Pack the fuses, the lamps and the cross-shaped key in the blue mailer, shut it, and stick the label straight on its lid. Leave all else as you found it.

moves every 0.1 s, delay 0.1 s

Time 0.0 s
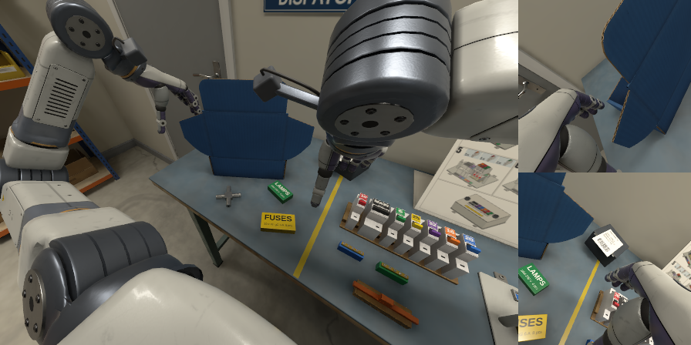C543 R533556307500600500558500581096t515488623i521606624m504606625r487607622l472604602e596506255 L449553359500600500442500419096t515512623i521394624m504394625r487393622l472396602e386563309 E536543

hold
R500499500 L500499500
R500497500e500497500 L500497500e500497500
R500493500e500492500 L500493500e500493500
R500489500e500488500 L500489500e500488500
R500485500e500485500 L500485500e500485500
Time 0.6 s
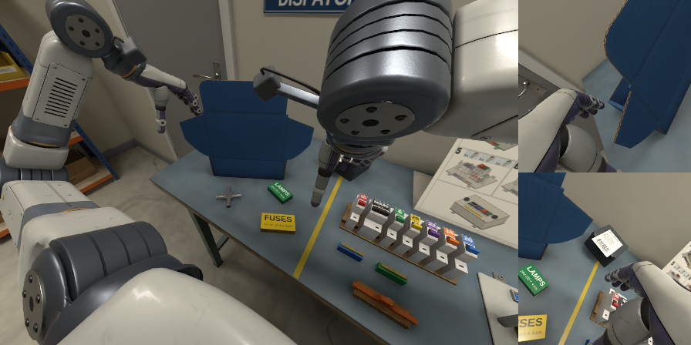C543 R533556307500600500558500581096t515488623i521606624m504606625r487607622l472604602e596506255 L449553359500600500442500419096t515512623i521394624m504394625r487393622l472396602e386563309 E536543

R500482500e500482500 L500482500e500481500
R500478500e500479500 L500478500e500478500
R500475500e500477500 L500476500e500477501
R500472500e500475499 L500472500e501474502
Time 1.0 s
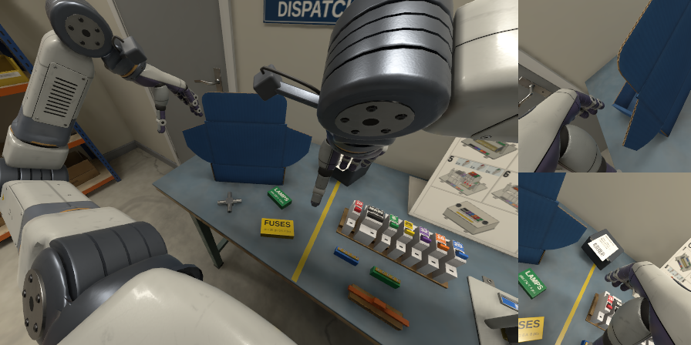C543 R533556307500600500558500581096t515488623i521606624m504606625r487607622l472604602e596506255 L449552359500600500442500419096t515512623i521394624m504394625r487393622l472396602e386562309 E536543

R500473500e500475499 L500473500e501474502
R500475500e500476499 L500475500e500476501
R500477500e500478500 L500477500e500478500
R500478500e500478500 L500478500e500478500
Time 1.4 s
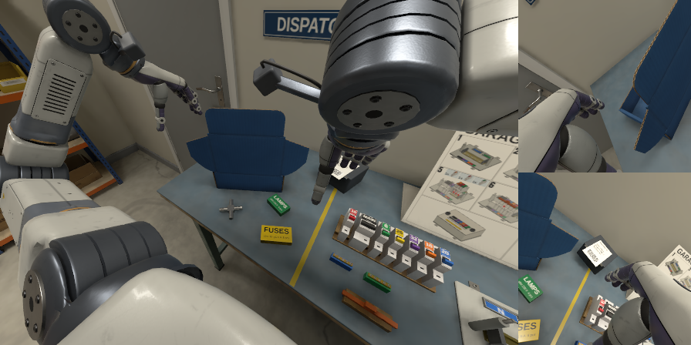C543 R533554307500600500558500582096t515488623i521606624m504606625r487607622l472604602e596505254 L449551359500600500442500419096t515512623i521394624m504394625r487393622l472396602e386562310 E536543

R500478500e500478500 L500477500e500478500
R500479500e500478500 L500478500e500478500
R500479500e500479500 L500479500e500479499
R500480500e500479500 L500481500e500480499
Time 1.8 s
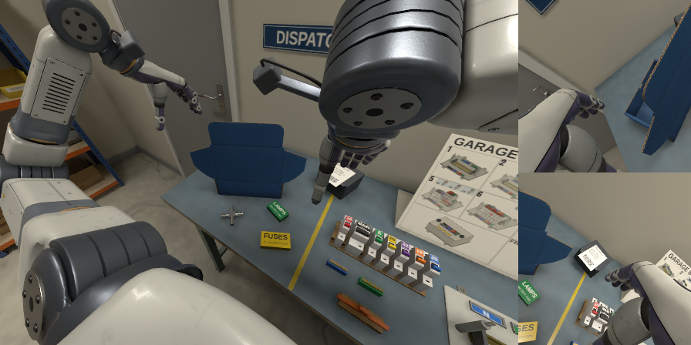C543 R533554307500600500558500581096t515488623i521606624m504606625r487607622l472604602e596504254 L449551359500600500442500419096t515512623i521394624m504394625r487393622l472396602e386561310 E536543

R500478500e500478500 L500479500e500479500
R500478500e500478500 L500478500e500478500
R500478500e500478500 L500478500e500478500
R500479500e500479500 L500479500e500479500
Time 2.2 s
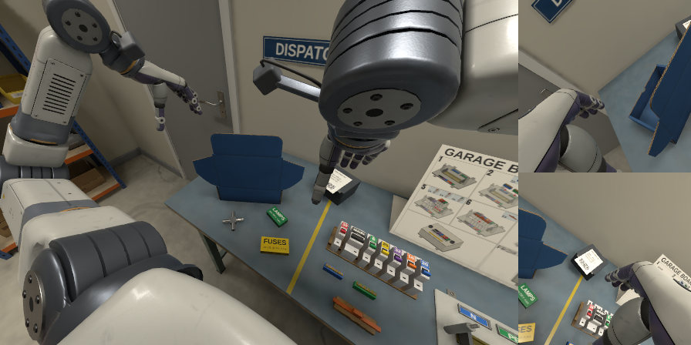C543 R533554307500600500558500581096t515488623i521606624m504606625r487607622l472604602e596505254 L449551359500600500442500419096t515512623i521394624m504394625r487393622l472396602e386562310 E536543

R500479500e500479500 L500478500e500479500
R500479500e500479500 L500478500e500478500
R500478500e500478500 L500478500e500478500
R500478500e500478500 L500479500e500478500
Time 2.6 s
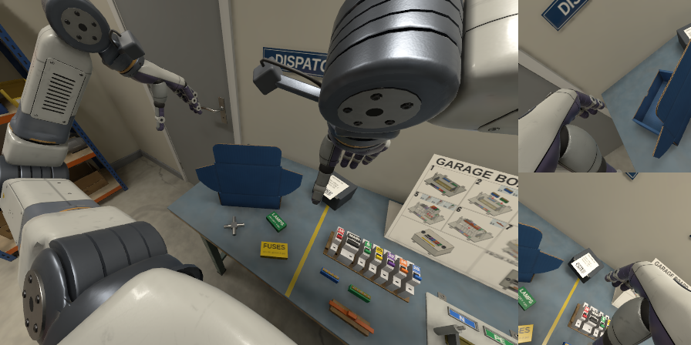C543 R533554307500600500558500581096t515488623i521606624m504606625r487607622l472604602e596504254 L449551359500600500442500419096t515512623i521394624m504394625r487393622l472396602e386560310 E536543

R500478500e500478500 L500479500e500479500
R500479500e500479500 L500479500e500479500
R500481500e500480501 L500480500e500480499
R500479500e500479500 L500478500e500478500
